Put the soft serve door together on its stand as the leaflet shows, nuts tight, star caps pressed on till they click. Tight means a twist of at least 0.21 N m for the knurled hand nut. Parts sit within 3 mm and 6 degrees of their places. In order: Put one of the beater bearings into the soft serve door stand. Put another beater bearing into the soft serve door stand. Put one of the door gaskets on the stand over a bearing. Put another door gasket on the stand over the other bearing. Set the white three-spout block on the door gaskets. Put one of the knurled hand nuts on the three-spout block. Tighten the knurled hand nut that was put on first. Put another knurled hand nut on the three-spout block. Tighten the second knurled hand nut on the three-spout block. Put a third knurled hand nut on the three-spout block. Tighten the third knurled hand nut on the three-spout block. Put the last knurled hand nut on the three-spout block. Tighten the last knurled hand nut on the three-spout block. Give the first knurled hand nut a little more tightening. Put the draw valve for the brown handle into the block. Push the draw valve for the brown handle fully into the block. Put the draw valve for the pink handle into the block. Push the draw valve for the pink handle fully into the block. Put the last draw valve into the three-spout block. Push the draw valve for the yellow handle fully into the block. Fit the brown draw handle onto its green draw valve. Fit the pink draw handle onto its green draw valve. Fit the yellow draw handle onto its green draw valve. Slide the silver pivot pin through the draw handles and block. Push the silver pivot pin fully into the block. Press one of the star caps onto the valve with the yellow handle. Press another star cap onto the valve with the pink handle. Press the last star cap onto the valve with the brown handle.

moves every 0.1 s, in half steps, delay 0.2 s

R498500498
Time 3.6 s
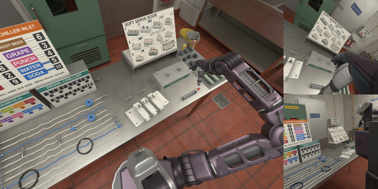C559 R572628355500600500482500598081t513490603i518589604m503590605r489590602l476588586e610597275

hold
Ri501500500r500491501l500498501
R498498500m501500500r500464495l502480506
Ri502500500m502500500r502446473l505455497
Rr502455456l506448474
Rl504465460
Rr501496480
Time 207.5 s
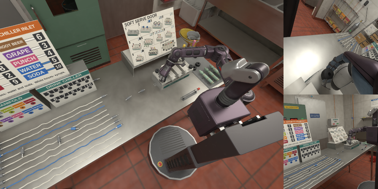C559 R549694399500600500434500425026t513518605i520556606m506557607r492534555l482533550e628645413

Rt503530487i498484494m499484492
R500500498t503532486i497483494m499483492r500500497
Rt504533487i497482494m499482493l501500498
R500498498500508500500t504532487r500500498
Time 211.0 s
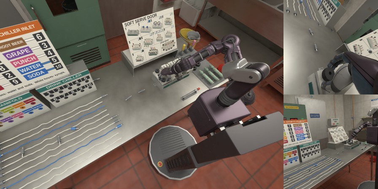C559 R549695399501600500403501526038t512514604i520564605m505564605r492534554l482532549e631624410

R496498500500438502500e524578522
R500500498498434500500t501506500i500494500m500494500e520606524
R502500500500418500500t501512500i500488500m500488500
R500500498500404500500t500512500i500488500m500488500
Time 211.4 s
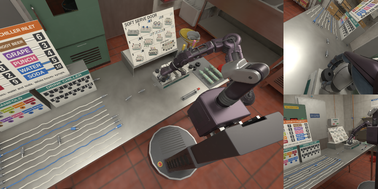C559 R549695399500600501402501479038t512514604i520564605m505564605r492534555l482533550e632626411

R498500496500422500500t500502500i500500499m500500499
R500500496500456500500t500512496i499496498m500497497r500500498l500500499
R500500496500484500500t500525490i498491496m500492495l500500498
Rt501531487i498487496m499487495r500500497l501500498
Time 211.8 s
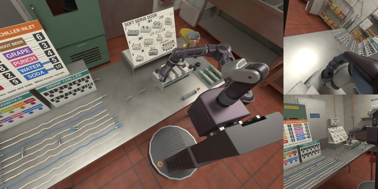C559 R549695399500600500429500430025t514520605i520558606m505557606r492534555l482533550e629643413

Rt500528488l501500498
Rt500530487i499484495m500484494r500500498l501501498
Rr500500498
R496500498502520500500r500500498l500500498
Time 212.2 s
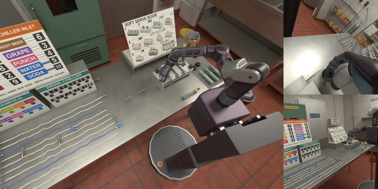C559 R549695399500600499434500425023t515523604i519558605m504558604r492534553l483533548e628644413

R498500498502564500500e536460499
R498500498502592500500i497486496r500500498l500500498e540426495
R498500498502590502500
R496500500502578502500e499404482
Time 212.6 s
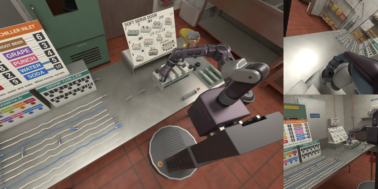C559 R549695399501600500421501438022t513522604i521556604m506558605r492534551l482533546e631641413

R496500502500572500500t507531486r500501498l500501499e491424483
R498500502498574500500e493466491
R498500504500578500500
R498500504502582502500t511531486i498488496m498483493r500501499l500501499
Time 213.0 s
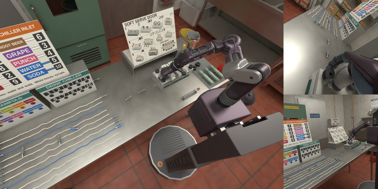C559 R549695398501600501401501489022t508522604i520555605m507558605r492534549l482534544e632624410

R498500504502596502500
R498500506502606502500
R498498506502578500500t514530487m497481493r499501499e450508498
R500498506502538500500
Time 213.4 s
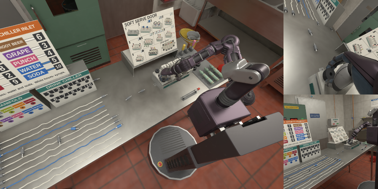C559 R549695398500600500410501544021t506524603i521555605m507560605r492535547l482535543e629627411

Rt518531486m497480492
R502500502500498500500
Rt519531485
hold
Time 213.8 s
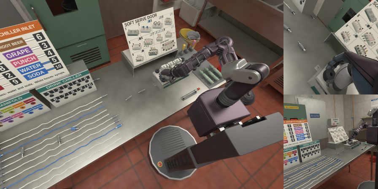C559 R548695398500600500430500571020t504523603i521553604m508559605r491536547l482535543e623628411

Rt520532485i496489496m496480491
hold
R500500500500500500500
hold
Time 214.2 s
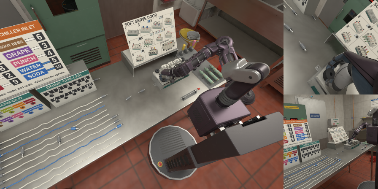C559 R548695398499600500428500569021t507523603i521553604m508560605r491536547l482535543e623628411

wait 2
Rt514530487i498490496m498482493
Rt508514496i499495498m499492497
Rt500499500i500501500m501500500
Rt500497500i500503500m500502500
Rt500496500i500504500m500504500
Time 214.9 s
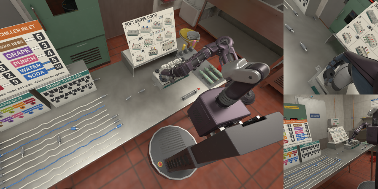C559 R548695398499600499427500568022t509523604i520554604m506560605r491536547l482535543e624629411

Rt502490500i500510501m499509500r500500501l500500501
Rt503491500i499511500m499509500r500498505l500500503
Rt503494500i499510500m499502500r500499504l501497504
Rt502499500i500503500m500498500r500499506l500499503
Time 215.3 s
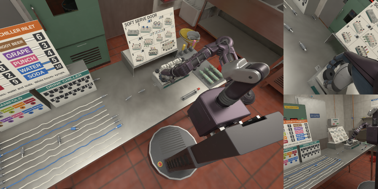C559 R548695398499600499428500569032t509518604i521559605m506564605r491536547l482535543e624629411

Ri500499500m500496500
Rr500499504l500500501
R500486498500502500500r500500502l501500501
R500464498l501500502
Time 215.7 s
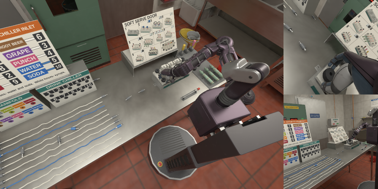C559 R549695398499600499428500569042t512512604i520567605m506567605r491534553l481534547e624628411

R508438503500496500500
R519418513500486498500
R542428525500470498500l500500501
R561454537500454500500e615482489
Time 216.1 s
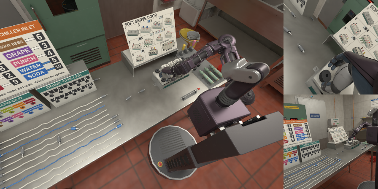C559 R549688398499600499428500569041t512513604i520566605m505566605r491534555l482534548e626624410

R578482546500446500500
R580494548500442500500l500499501
R578498548500442500500
R578498548500442500500
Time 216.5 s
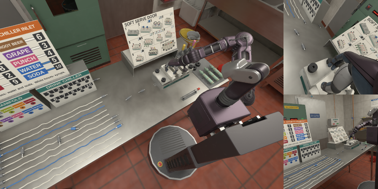C559 R560678405500600499412500547041t512513604i520566605m505566605r491534555l482534549e646620408

R578498548502442500500l501500500
R578500546502440500500
R578500546500440500500
R578500546500440498500
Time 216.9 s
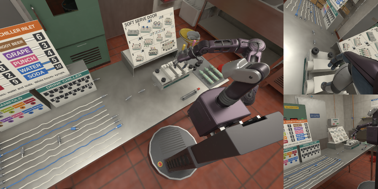C559 R577678415500600500400500510041t512513604i520566605m505566605r491534555l482533550e665627404

R578500548500440498500
R576500546502440498500e500516502
R569518541502446498500e491506507
R557542534500456498500e489504507
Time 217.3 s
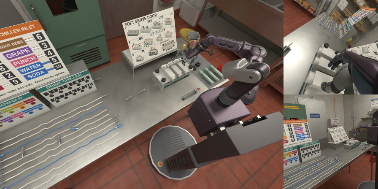C559 R593678425500600500405500470041t512513604i520566605m505566605r491534555l482533550e671636402

R536552521500472498500e489502507
R515548509e492502505
R502530500502496498500
hold
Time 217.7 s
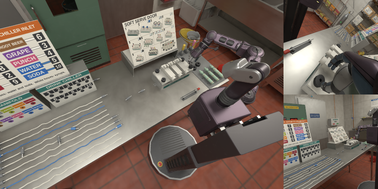C559 R605685432499600499418499443041t512513604i520566605m505566605r491534555l482533550e670637403

hold
R500500498
hold
R498504498
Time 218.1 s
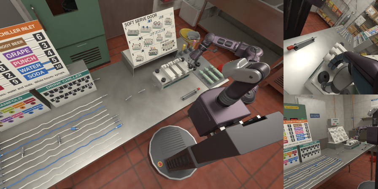C559 R605689433500600500419500441041t512513604i520566605m505566605r491534555l482533550e669638403

R498514498
R498526498500498500500
R498530500
R496524500
R498514498
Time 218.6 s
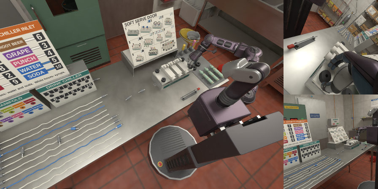C559 R605691433500600500419500441041t512513604i520566605m505566605r491534555l482533550e669639404

hold
hold
Rt500508500i500492500m500492500
Rt500512500i500489500m500488500
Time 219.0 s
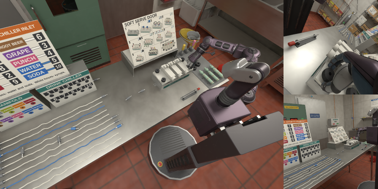C559 R605695433500600500420500440041t512513604i520566605m505566605r491534555l482533550e669641404

Ri500489500m500488500
Rt500509500i500496500m500498500
Rt501506499m500496498
Rt502519494i499492498m499490495r500500498l500500498
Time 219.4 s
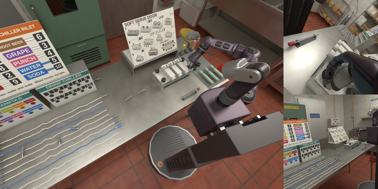C559 R605695433500600500420500440026t512520604i520558605m506558606r491534555l482533550e669641404

Rt504530487i498486495m499483492
R498500498t504530487i498485495m499483492r500500498
Rt504531486i498483494m499480492r500500498l501500498
Rt503531487r500500498
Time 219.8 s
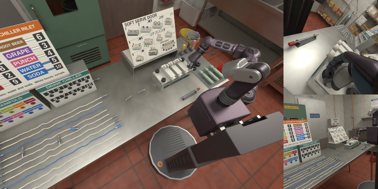C559 R605695433500600500420500440023t513522604i520556605m505558605r491534554l482533548e669641404

Rr500500498l501501498
Ri497485495m500481492r500500498l500500498
hold
Rt503532486r500500498l500500498
hold
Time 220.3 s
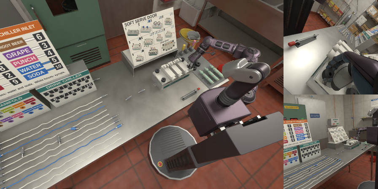C559 R605695433500600500420500440022t513522604i521555605m504557605r492534551l482533546e669641404

hold
Rr500501498l500501499
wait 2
R498498500502508500500
R498500500502546500500
R498500500502588500500e561484461
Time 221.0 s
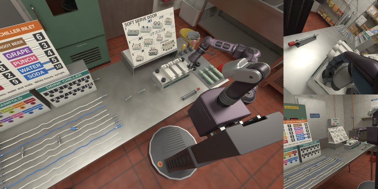C559 R605695433500600500420500441022t513522604i521555605m505557605r492535548l482534543e669641404

R500500500500610500500
R500500500500612500500
R500500500500602500500e535464467
R500500500500592502500e524472476
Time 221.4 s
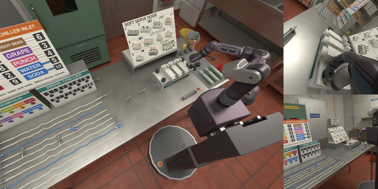C559 R605695433501600500400501494022t513522604i521555605m505557606r492535548l482535543e677638398

R500500502500586502500
R500500502500588500500
R502500504502590500500
R502500504502596500500t512531487m498478490r500501499l500501499
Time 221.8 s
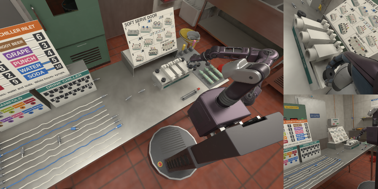C559 R605695432501600499415501553021t507523604i521554605m506559606r492535548l482535543e682633394

R504500506502608500500
R504498506502604500500t517529487e445492539
R504498506502570498500
R500500500500492500500t520529488i495488495m502478490r500501500
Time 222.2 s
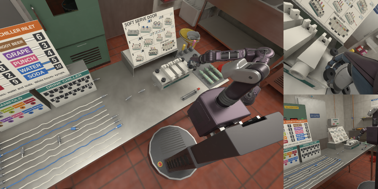C559 R604695432500600499466500594019t502525603i523553604m502559606r492535547l481535543e679633397

Rt522530487
Rt523531487
Ri495486495
Rt521530486
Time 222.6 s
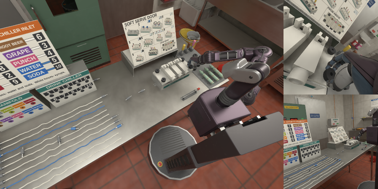C559 R604695432499600500469500595019t503524603i522553604m503558606r492536547l481535542e676633398

Rt518527489i496486495m501481492
Rt509512498i498495499m501492498
Rt500499500i500501500m500501500
Rt500497500i500503500m500503500
Rt500495500i500505500m499504500
Rt505489500i499512500m500509499r500498502l500499503
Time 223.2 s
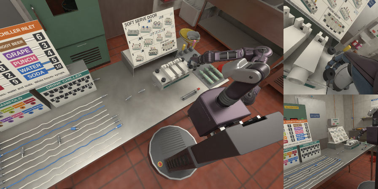C559 R604695432499600500469500595021t503523603i523553605m503559606r492536547l481535542e676633398

Rt508490501i499513500m502508499r500498503
Rt508494501i497508500m502503499r500498506l501498505
Rt505499501i498502500m502499500l500499502
Rm501497500l501498503
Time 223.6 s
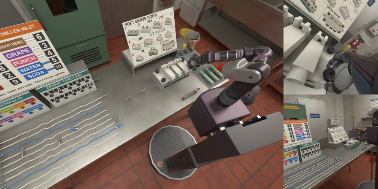C559 R604695433499600499470500596039t507514603i523564605m503567605r492535549l481535545e676633398

R500498498t501501500r500500502l501499502
R500486498t501501500i499500500r500500502l501499502
R498468498500498500500t501502500i499498500m500498500r500500502l500500502
R498460496502486498500t501506500m500498500
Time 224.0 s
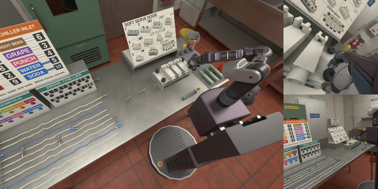C559 R604695432499600499471500596041t511513604i521566605m505566605r492534553l482532548e676633398

R500462496506470496500t501502500
R502470496507456493500t501507499i500497500m500497499
R502478496507450491500t500499500i500499500m500499500
R502482496505450492500
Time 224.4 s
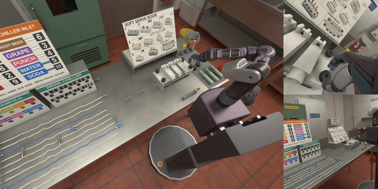C559 R604689432501600501462499592035t512516604i520564605m505564605r492534555l482532550e678631396

R502484496506450494500m500501501e522494480
R502482496507448493500e517492483
R502484496507448493500
R502484496507450493500
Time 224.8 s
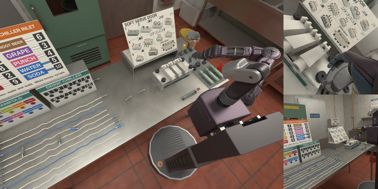C559 R605685432505600506432499573034t513516604i520563605m505563605r492534555l482532550e683630393

R502486496506456494500
R502488498506466494500
R500492498504476496500
R500494498502486498500
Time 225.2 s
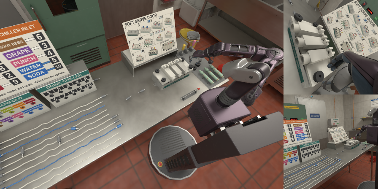C559 R606682431506599513412499547035t513516604i520563605m505564606r492534555l482532550e685629390

hold
hold
hold
B499498500
